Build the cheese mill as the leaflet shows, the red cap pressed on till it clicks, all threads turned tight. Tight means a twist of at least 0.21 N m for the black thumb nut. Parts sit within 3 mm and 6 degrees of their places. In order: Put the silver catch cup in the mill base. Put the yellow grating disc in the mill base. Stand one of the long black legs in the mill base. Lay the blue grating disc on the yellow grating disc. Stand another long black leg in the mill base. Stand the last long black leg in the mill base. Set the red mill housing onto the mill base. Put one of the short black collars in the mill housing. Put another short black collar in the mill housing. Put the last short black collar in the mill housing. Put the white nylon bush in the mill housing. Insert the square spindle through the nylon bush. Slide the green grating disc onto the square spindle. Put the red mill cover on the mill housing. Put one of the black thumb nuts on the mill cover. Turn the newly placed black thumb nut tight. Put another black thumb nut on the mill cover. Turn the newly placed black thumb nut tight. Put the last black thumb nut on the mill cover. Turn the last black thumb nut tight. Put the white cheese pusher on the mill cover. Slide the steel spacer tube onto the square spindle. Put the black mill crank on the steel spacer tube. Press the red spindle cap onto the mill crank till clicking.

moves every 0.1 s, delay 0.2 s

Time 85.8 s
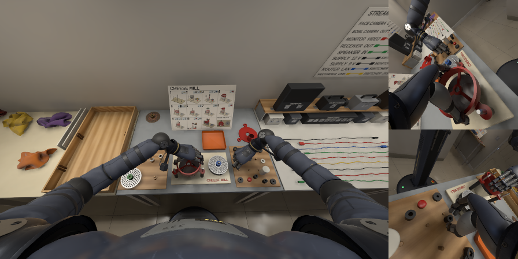C554 R566683321500600500414500449021t515529624i524564625m506565625r490540566l478539560e608606268 L494664317502600499400502498096t517526616i521382618m504385622r488390621l472394601e408613271 E500554

Rt500503500i500495500m500495500 Lt498506494i500495495m500490492r500487491l499487489
R500500500t500503500i500495500m500495500 Lt498503497i500497498m500493494
Rt500499500i500495500m500495500 Lt499498501
Rt501504499i499498499m500499499l501500499 Lt499498502i500500501
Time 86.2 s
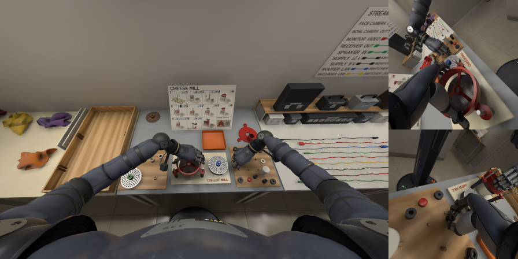C554 R566683321500600501414500449014t515530624i524559626m506560625r490540566l478539560e608606269 L494664317502600499400502498096t516533610i521377612m504378615r488379613l472385594e408613271 E500554

Rt501511497i499497498m500498498r500500497l501500497 Lt500498501i500501500
Rt502517495i499496498m500496497 Lt500499501
Rt501514496r500500497
Ri498493497m500493497r500500497l501500498
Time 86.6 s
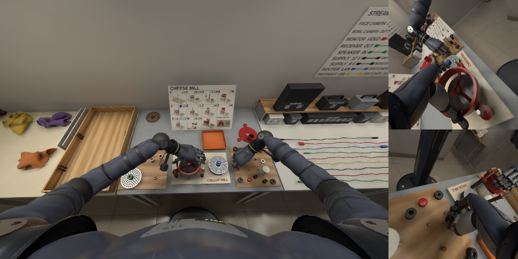C554 R566684321500600501414500449012t515532624i524558625m506559625r490540565l479539558e608606268 L494664317502600499400502498096t515531612i521377613m504376614r488376611l471382592e408613271 E500554

Ri498492497r500500497l501500498
Rm499493497l500500498
Rr500500497l500500498
hold
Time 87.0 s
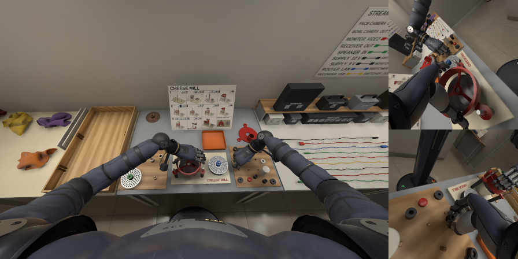C554 R566684321500600501414500449011t515533624i524558625m507559625r490540561l479539555e608606269 L494664317502600499400502498096t515530613i521377613m504376614r488376611l471382592e408613271 E500554

Rr500501497l500501498
R500498500 L500498500
R499488500 L500488500500500501500
R498476499500501500500r499501499l500501498 L497478500501500502500
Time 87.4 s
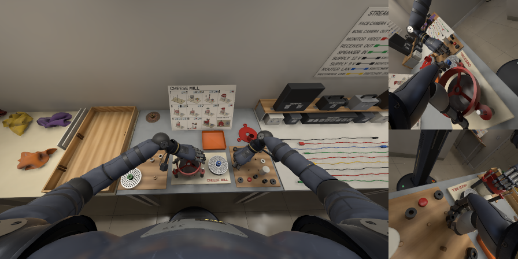C554 R566684321500600500414500449011t515533624i524558625m506558625r491540558l479540553e608606268 L494664317502600499400502498096t515530613i521377613m504376614r488376611l471382592e408613271 E500554

R493464498500503500500 L484472503
R485456497500506500500 L469472507
R474456495500511500500r500501499l500501499 L457478510500499500500
R465460494500515501500 L450486511
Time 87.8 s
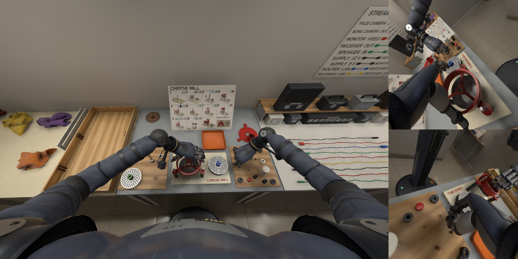C554 R563671321500600501412500452011t515533624i524558625m506558625r490541557l478541551e613602266 L489655318500600500400500498096t515530613i521377613m504376614r488376611l471382591e401608272 E500554

R458467493499517501500 L446491512
R456474493499519500500 L446494512
R455480492500519500500 L447496512500499501500
R455483492500519501500 L448497512
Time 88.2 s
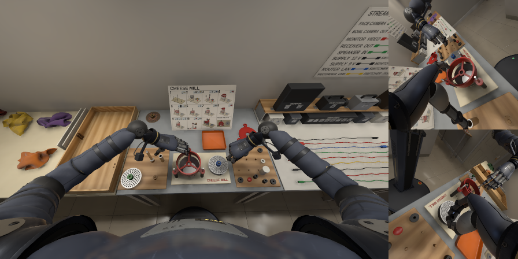C554 R548655318500600500404500473011t515533624i524558625m506558625r490542556l478542551e614603264 L468649323501600500400501497096t515530613i521377613m504376614r488376611l471382591e388599267 E500554

R455487492500519501500 L451499511
R455490492500519501500 L456501510
R455491493500519500500 L468504508
R455493493500519500500 L481506505
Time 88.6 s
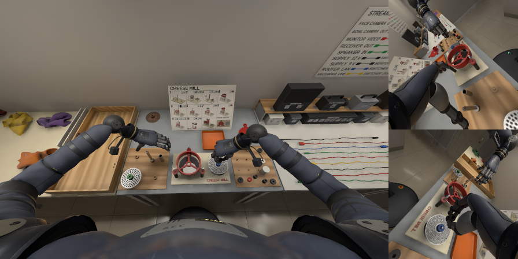C554 R528649315500600501400500501011t515533624i524558625m506558625r490542556l478542551e608609263 L446648328500600500400500496096t515530613i521377613m504376614r488376611l471382591e381592263 E500554

R456495493500520501500 L492505502
R456497492500520501500 L498502500500499500500
R455498492500519500500 L500500500
R455499492500519500500
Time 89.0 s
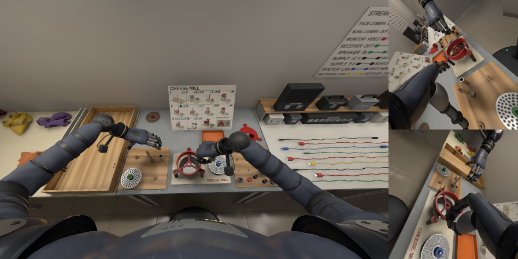C554 R509646311500600500405500530011t515533624i524558625m506558625r490542556l478542551e593618262 L438650329500600500400500496096t515530613i521377613m504376614r488376611l471382591e380591262 E500554

R455501493500519500500
R456503493501518500500
R460505493501517500500
R467507494501514500500
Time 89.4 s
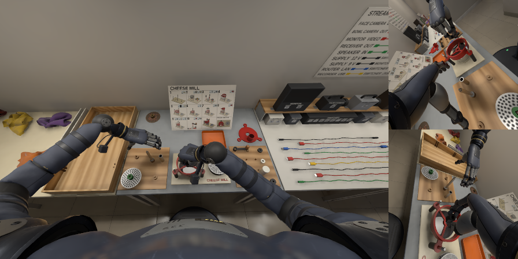C554 R489646308500600500417500556011t515533624i524558625m506558625r490542556l478542551e572626259 L438649330500600500400500496096t515530613i521377613m504376614r488376611l471382591e380591262 E500554

R480507496502509501500
R493507498503503502500
hold
R502502500501500500500
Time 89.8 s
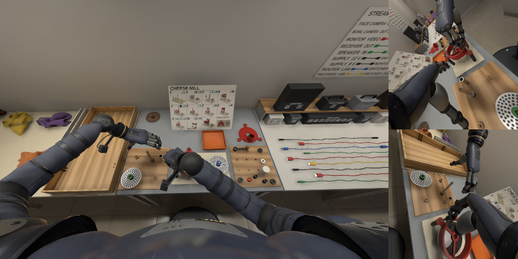C554 R477649306499600502428498570011t515533624i524558625m506558625r490542556l478542551e563629254 L439650330500600500400500496096t515530613i521377613m504376614r488376611l471382591e381591262 E500554

R501500500501500500500
hold
hold
Lt500498501i500502502m500501501r500502500
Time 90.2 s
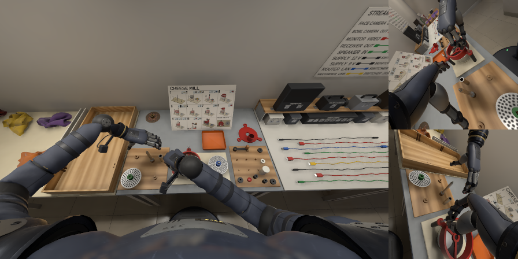C554 R477649306498600504428496570011t515533624i524558625m506558625r490542556l478542551e563629253 L438649330500600500400500496096t515530613i521377613m504376614r488376611l471382591e380591262 E500554

Lt501494505i501507507m501505505r499520505l500506505
Lt501488507i502513509m501511508r500564496l503539515
R500500500 Lt498485508m502515509r502576471l506571497
Lt500488506i501511506m501513507r503558454l507569465
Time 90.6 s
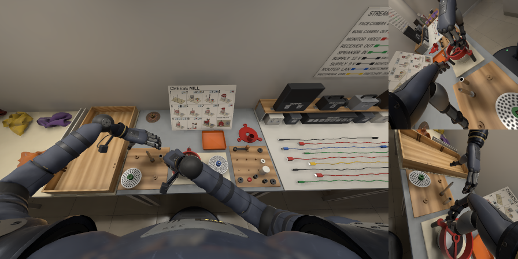C554 R477649306498600504428496569011t515533624i524558625m506558625r490542556l478542551e563629254 L438649330500600500400500496096t516526616i522380617m505379617r487388614l472387596e380591262 E500554

Lr502523463l505538455
Rt500512497r500501500 Lt501497501r501505480l502509472
hold
R500501500 Lt499496501i500508501m500505500r500500496l500500496
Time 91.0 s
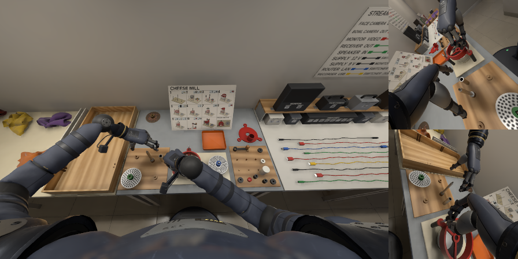C554 R477649306498600504428496569011t515533624i524558625m506558625r490542556l478542551e563629254 L438649330500600500400500496096t516513623i523393624m506393625r490459572l479461566e380591262 E500554

R500504500 Lt499488501i500516501m500512500r500500498
R501508500 Lt500483501i500515501m500512500
R501509500500501500500 Li500513500m500512500
R500508500 Lt500488500i500513500m500512500
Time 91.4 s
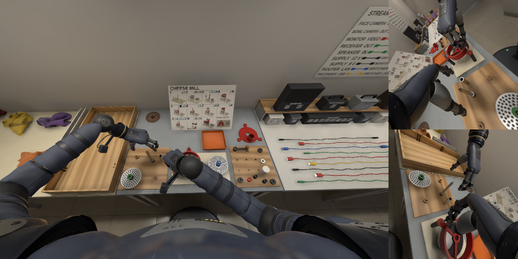C554 R477651306498600504428496569011t514532624i524558625m506558625r490543556l478542551e563629253 L438649330500600500400500496085t515504624i523406625m506402625r490460567l478461561e380591262 E500554

Lt500485500i500512500m500512500
R500501500 Lt500485500i500512500m501512500
Lt500488500i500512500m501512500
Lt500491500i500512500m500512500
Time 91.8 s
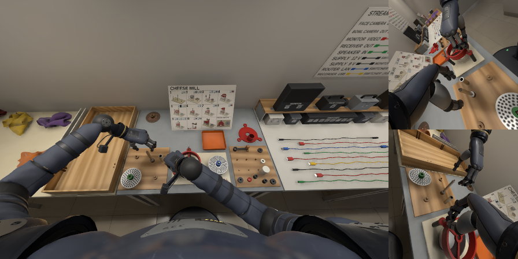C554 R477653306498600504429496570011t514532624i524558625m506558625r490543556l478542551e564629252 L438649330500600500400500496052t515487624i523421625m506416625r490460566l478461560e380591262 E500554

Lt500491500i500505500m500512500
Rt502513496i499494498m500494498 Lt500498500i500504500m500505500
Lt500497500m500505500
Lm500501500l501500499
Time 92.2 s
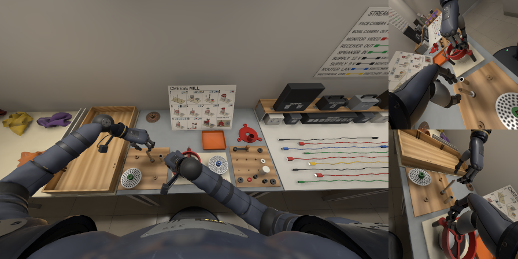C554 R477653306498600504429496570011t514532624i524558625m506558625r490543556l478542551e564629252 L438649330500600500400500496027t515474624i523433625m506431625r490460566l478461560e380591262 E500554

R500501500 Lt500498500m500503500
R500508500 Lt500496499i500502499m500502499
R500515500 Lt501491498i500505499m500505499r500500497l500500498
R500517500 Lt500499500i501500500m499500500r501500500l500500501
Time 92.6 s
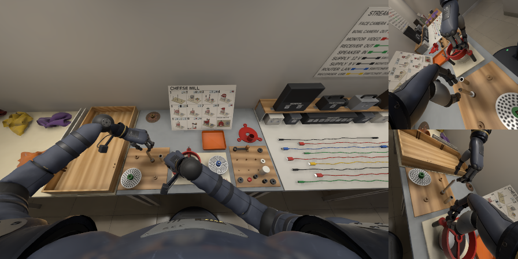C554 R477654306498600504429496570011t514533624i524558625m506558625r490543556l478542551e564629252 L438649330500600500400500496023t515473624i523435625m506434625r490460566l479461560e380591262 E500554

R500516500t501510497i499495499m500495498 Lm500499501r500500501l500500501
R500513500t500503499i500498499m500498499 Li500497501l500500501
R500509500t500499500i500501500m500501500
R500504500t500498500i500502500m500502500
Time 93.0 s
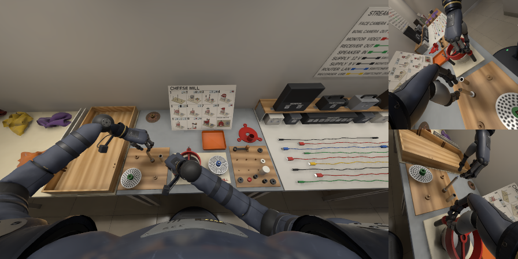C554 R477661306498600504429496570011t514532624i524558625m506559625r490543556l478542551e565629251 L438649330500600500400500496020t515470624i524436625m506435625r490460566l479461560e380591262 E500554

Rt500497500i500504500m500504500
R501501499t500496500i500504500m500504500
Rt501495500i500506500m500507500r500498503l500498504
Rt501498500i499505500r500497504l500499503
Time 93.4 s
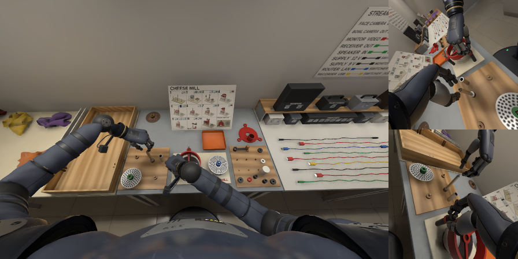C554 R477663306498600504429496570017t514529624i524561625m506562625r490543556l478542551e565629250 L438649330500600500400500496021t515471624i524435626m506435626r490460566l478461560e380591262 E500554

Rt501499500r500498506l501498506
R500498501t500499500i499503500m500502500
R500489501498500499500i500502500r500500503l500500503
R500477500497499499500r500500502l500500502
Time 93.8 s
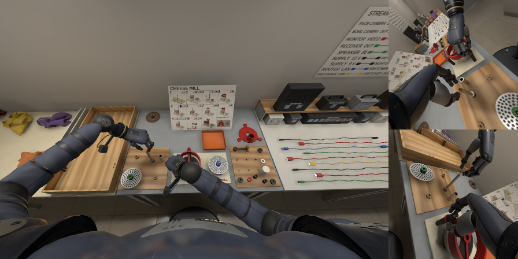C554 R477663306498600504429496570026t515526624i524567625m506568626r490540561l478540555e565629250 L438649330500600500400500496021t515471624i523435626m506435626r490460566l478461560e380591262 E500554

R504465500498498499500r500500502l500499502
R511461499499496499500r500500502l501499502
R528472498499490499500r500500502
R544489497499485500500
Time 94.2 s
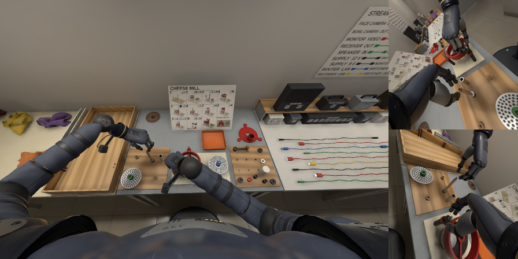C554 R478651306499600501427499569028t515525624i524568625m506569626r490540564l478539558e564628255 L439650330500600500400500496021t515471624i523435626m506435626r490460566l478461560e380591262 E500554

R553499498500482500500
R554502497500481500500
R553504497500482500500
R552505497499482500500
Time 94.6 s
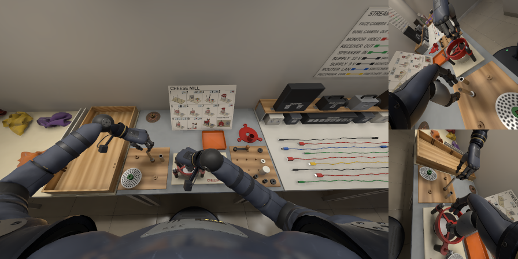C554 R497647305500600501414499550028t515525624i524568625m506569626r490540566l479539559e588622257 L438649330500600500400500496021t515471624i523435626m506435626r490460566l478461560e380591262 E500554

R551506497499481500500
R552507498500481500500
R553508498500482500500
R553509497499482500500
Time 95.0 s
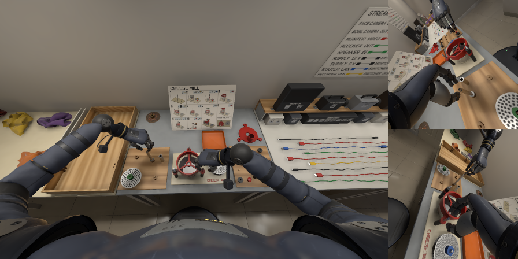C554 R520649304500600501403499524028t515525624i524568625m506569626r490540566l479539559e612608256 L439650330500600500400500496021t515471624i523435626m506435626r490460566l478461560e380591262 E500554

R552509497499482500500e528470492
R551509497500482499500
R551510496500481499500
R551510497500481500500
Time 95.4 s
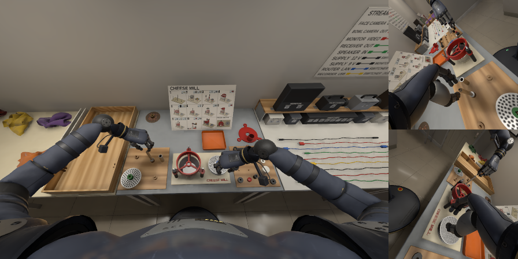C554 R542652303499600501400499497028t515525624i524568625m506569626r490540566l479539559e625594252 L438649330500600500400500496021t515471624i523435626m506435626r490460566l478461560e380591262 E500554

R551511497500481500500
R552512497500481500500
R552513497499482499500
R551514497500482499500
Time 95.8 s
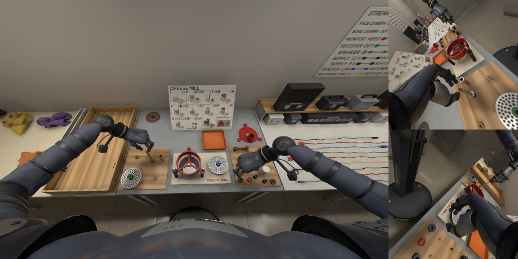C554 R565657302499600501405500469028t515525624i524568625m506569626r490540566l479539559e630586250 L438649330500600500400500496021t515471624i523435626m506435626r490460566l478461560e380591262 E500554

R550516497500482499500
R548518497500482499500
R538523498500486500500
R526527499500490500500
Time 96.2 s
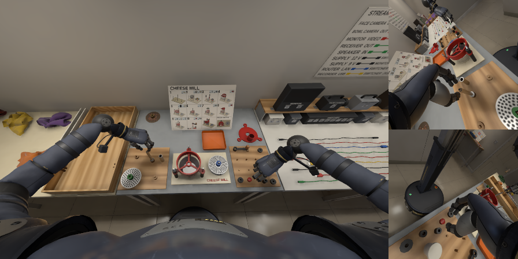C554 R588663300500600501416500445028t515525624i524568625m506569626r490540566l479539559e631584251 L438649330500600500400500496021t515471624i523435626m506435626r490460566l478461560e380591262 E500554

R513525499500494499500
R504518500
R500510500
hold
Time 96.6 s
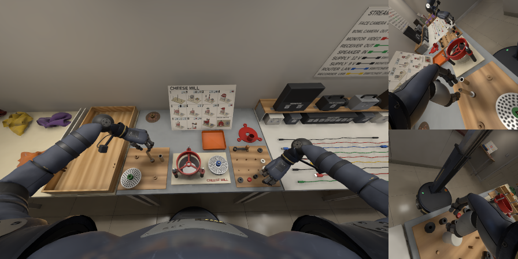C554 R597674300499600500424500435028t515525624i524568625m506569626r490540566l479539559e628589253 L438649330500600500400500496021t515471624i523435626m506435626r490460566l478461560e380591262 E500554

hold
hold
R500509500
R499518501t500503500i500497500m500495500
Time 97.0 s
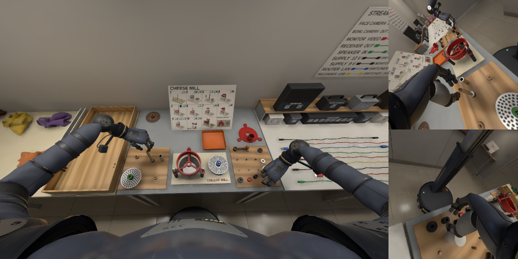C554 R597675300500600501424500435028t515525624i524568625m506569626r490540566l479539559e628589253 L438649330500600500400500496021t515471624i523435626m506435626r490460566l478461560e380591262 E500554

R499519501t500504500i500496500
R499515500t500504500i500496500m500494500
R499508500t500504500i500496500m500494499
Rt500503500i500496500m500494500
